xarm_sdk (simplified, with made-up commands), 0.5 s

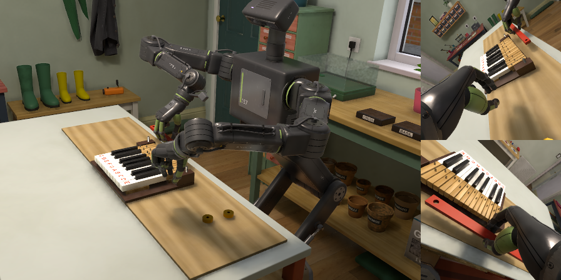R 376 -96 66, 1 0 -100, 100 -7 1, 16, tips 15 31 124, 24 62 125, 6 62 125, -10 42 57, -22 41 52. L 552 233 119, -1 -19 -98, -8 98 -19, 19, tips 15 -30 125, 24 -64 126, 6 -64 125, -10 -41 66, -21 -39 60. Base. Camera 1068 1142 675, -53 -75 -40, -83 56 4
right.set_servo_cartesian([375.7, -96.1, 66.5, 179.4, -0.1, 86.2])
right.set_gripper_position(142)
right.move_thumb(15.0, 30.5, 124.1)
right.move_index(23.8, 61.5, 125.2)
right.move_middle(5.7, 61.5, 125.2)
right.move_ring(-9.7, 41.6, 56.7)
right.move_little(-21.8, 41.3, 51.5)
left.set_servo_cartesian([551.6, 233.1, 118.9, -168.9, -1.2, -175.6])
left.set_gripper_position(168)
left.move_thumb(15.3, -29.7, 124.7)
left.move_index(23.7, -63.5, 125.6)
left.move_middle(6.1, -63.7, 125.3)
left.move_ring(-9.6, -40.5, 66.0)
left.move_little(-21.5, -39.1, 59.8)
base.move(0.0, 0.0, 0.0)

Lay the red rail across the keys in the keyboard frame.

right.set_servo_cartesian([433.2, -8.5, 115.8, 177.6, 1.4, 88.9])
right.set_gripper_position(9)
right.move_thumb(17.0, 54.5, 115.1)
right.move_index(22.0, 50.5, 121.4)
right.move_middle(5.3, 50.8, 120.5)
right.move_ring(-10.8, 42.5, 55.8)
right.move_little(-21.8, 42.2, 50.6)
left.set_servo_cartesian([551.9, 234.3, 118.4, -168.9, -1.2, -175.6])
left.move_thumb(15.5, -30.4, 124.8)
left.move_index(23.7, -63.6, 125.6)
left.move_middle(6.0, -63.8, 125.3)
left.move_ring(-9.7, -40.5, 66.2)
left.move_little(-21.3, -39.1, 59.9)
base.move(0.1, 0.0, 0.0)
